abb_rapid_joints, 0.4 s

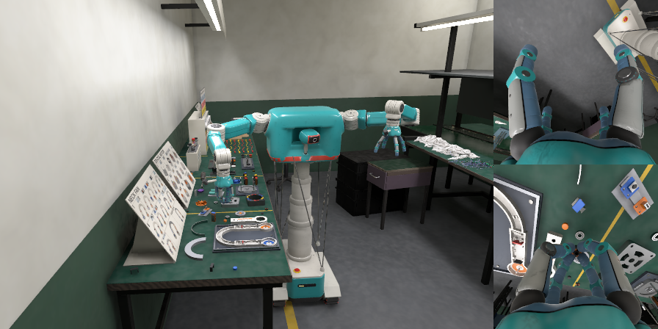R joints 66 67 -69 67 -88 81 38, 536 -477 896, 1 0 -100, -91 42 0, 10, tips 0 -11 122, 12 0 122, 0 13 122, -11 0 122. L joints 64 81 -39 114 -78 106 -40, 394 359 1072, 0 0 -100, 0 -100 0, 126, tips 0 73 123, 73 0 123, 0 -73 123, -73 0 123. Torso joints 440. Base. Camera 1982 -437 1516, -95 4 -30, 5 100 -2
T_ROB_R: MoveAbsJ [66.5,67.2,-68.9,67.1,-88.2,80.7,38.0], vmax, fine, tool0;
T_ROB_R: g_MoveTo 10.3;
T_ROB_R: Set_thumb [0.0,-10.6,122.0];
T_ROB_R: Set_index [12.4,0.0,122.2];
T_ROB_R: Set_middle [0.0,13.1,122.2];
T_ROB_R: Set_ring [-11.3,0.0,122.3];
T_ROB_L: MoveAbsJ [64.5,80.6,-39.0,113.7,-78.0,106.2,-39.9], vmax, fine, tool0;
T_ROB_L: g_MoveTo 126.1;
T_ROB_L: Set_thumb [0.0,72.7,123.1];
T_ROB_L: Set_index [72.8,0.0,123.1];
T_ROB_L: Set_middle [0.0,-72.8,123.1];
T_ROB_L: Set_ring [-72.8,0.0,123.1];
Set_torso [440.1];
Set_base [0.0,0.0,0.0];

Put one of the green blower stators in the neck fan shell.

T_ROB_R: MoveAbsJ [69.2,62.8,-69.7,75.9,-90.7,82.0,65.4], vmax, fine, tool0;
T_ROB_R: g_MoveTo 0.0;
T_ROB_R: Set_thumb [0.0,8.3,108.8];
T_ROB_R: Set_index [-15.9,0.0,101.1];
T_ROB_R: Set_middle [0.0,-15.1,101.7];
T_ROB_R: Set_ring [16.7,0.0,100.3];
Set_base [0.1,0.0,0.0];
